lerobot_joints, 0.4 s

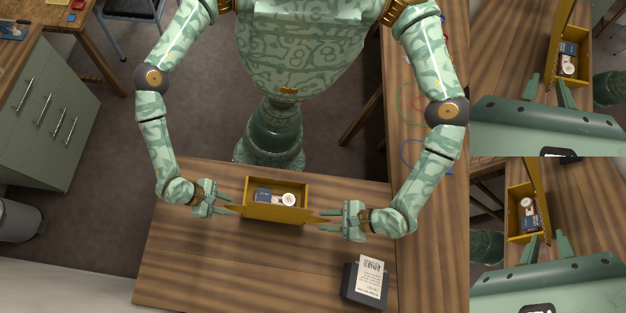R joints 84 29 -124 56 -30 59 -119, 546 -157 1009, 1 71 -70, 100 -2 0, 34. L joints 84 25 -127 50 -28 63 -123, 553 147 1005, -2 -71 -71, -100 3 0, 34. Torso joints 487. Base. Camera 719 -89 1893, -36 -7 -93, -13 99 -3
{"right_j1.pos": 84.1, "right_j2.pos": 29.4, "right_j3.pos": -124.2, "right_j4.pos": 55.8, "right_j5.pos": -30.4, "right_j6.pos": 59.0, "right_j7.pos": -119.0, "right_grip.pos": 30, "left_j1.pos": 83.7, "left_j2.pos": 24.9, "left_j3.pos": -126.9, "left_j4.pos": 49.7, "left_j5.pos": -28.1, "left_j6.pos": 62.9, "left_j7.pos": -123.0, "left_grip.pos": 31, "t1.pos": 487.1, "forward.pos": 0.0, "left.pos": 0.0, "turn_left.pos": 0.0}

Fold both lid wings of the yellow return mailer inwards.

{"right_j1.pos": 84.1, "right_j2.pos": 29.4, "right_j3.pos": -124.2, "right_j4.pos": 55.6, "right_j5.pos": -30.5, "right_j6.pos": 59.2, "right_j7.pos": -119.0, "right_grip.pos": 4, "left_j1.pos": 83.5, "left_j2.pos": 24.7, "left_j3.pos": -126.9, "left_j4.pos": 49.3, "left_j5.pos": -28.2, "left_j6.pos": 63.1, "left_j7.pos": -123.1, "left_grip.pos": 6, "t1.pos": 487.1, "forward.pos": 0.0, "left.pos": 0.0, "turn_left.pos": 0.0}
